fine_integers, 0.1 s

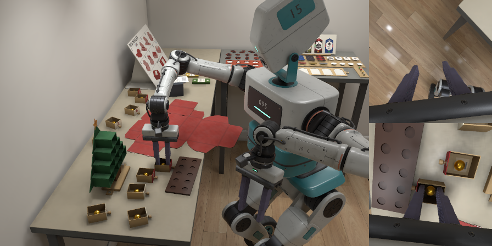R 502 -126 823, 0 0 -100, 85 -53 0, 28. L 374 288 883, 16 6 -98, 35 -94 0, 57. Base. Camera 851 926 1649, -34 -79 -50, -91 41 -3
50162,-12615,82338,-27457,-15193,-22,2786,37397,28766,88267,-30496,-5507,-2656,5660,0,0,0

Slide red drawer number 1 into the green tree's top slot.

50052,-12604,83938,-27631,-14976,-136,2786,37391,28768,88272,-30496,-5506,-2658,5660,9,-2,-3
